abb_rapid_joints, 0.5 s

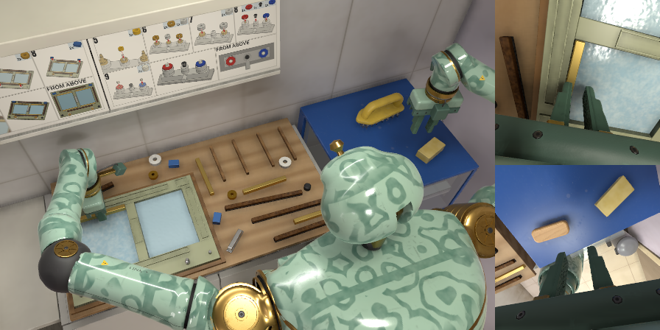R joints 132 76 -100 118 -121 130 11, 399 -366 1060, 0 0 -100, -25 -97 0, 28. L joints 117 60 -124 77 -102 87 -102, 540 460 896, 0 0 -100, -100 0 0, 17. Torso joints 265. Base. Camera -158 325 1938, 55 -21 -81, -35 -94 1
T_ROB_R: MoveAbsJ [131.6,76.0,-100.5,118.3,-121.3,130.2,10.9], vmax, fine, tool0;
T_ROB_R: g_MoveTo 28.3;
T_ROB_L: MoveAbsJ [117.4,59.5,-123.6,77.3,-102.5,87.3,-102.0], vmax, fine, tool0;
T_ROB_L: g_MoveTo 16.7;
Set_torso [265.4];
Set_base [0.0,0.0,0.0];

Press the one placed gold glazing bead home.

T_ROB_R: MoveAbsJ [131.4,75.4,-100.5,117.8,-121.2,130.1,11.0], vmax, fine, tool0;
T_ROB_L: MoveAbsJ [114.1,58.9,-123.0,75.8,-101.6,84.4,-101.5], vmax, fine, tool0;
Set_base [-0.1,0.1,0.0];
